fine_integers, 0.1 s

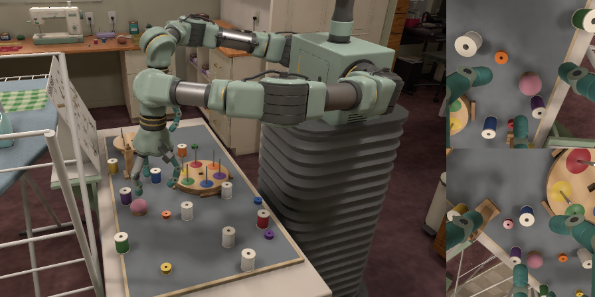R 568 -64 180, 8 1 -100, -36 93 -2, 74, tips 0 -51 147, 36 21 147, -36 21 147. L 621 149 137, 7 -2 -100, 76 65 4, 73, tips 0 51 147, 36 -20 147, -36 -21 147. Base. Camera 723 910 638, -31 -82 -48, -94 34 2
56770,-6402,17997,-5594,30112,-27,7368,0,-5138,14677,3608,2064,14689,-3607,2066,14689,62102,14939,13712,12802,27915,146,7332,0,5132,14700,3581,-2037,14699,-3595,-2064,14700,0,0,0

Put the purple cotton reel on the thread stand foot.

62151,-9002,14356,-7104,29484,-234,5859,0,-4038,14677,3108,1764,14688,-3107,1766,14689,64722,10579,11766,11809,27976,217,5849,0,4032,14700,3081,-1737,14699,-3095,-1764,14700,-5,-2,1
